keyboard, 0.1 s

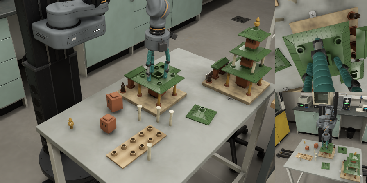R 81 719 1181, 0 100 0, -98 0 21, 69. Camera 856, 0 57 82, 100 0 0

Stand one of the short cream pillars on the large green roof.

-
